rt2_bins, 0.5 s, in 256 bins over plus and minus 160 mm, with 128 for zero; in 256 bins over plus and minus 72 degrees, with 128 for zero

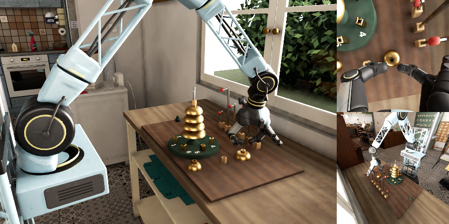R 726 -53 77, 8 25 -97, 95 -30 0, 21, tips 0 -24 158, 30 125 157, 0 21 160, -30 123 159. Base. Camera 41 -703 529, 45 83 -33, 88 -48 -2

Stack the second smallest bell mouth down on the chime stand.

0 129 128 127 128 128 128 219 128 128 128 128 128 128 128 128 128 128 128 128 128 128 128
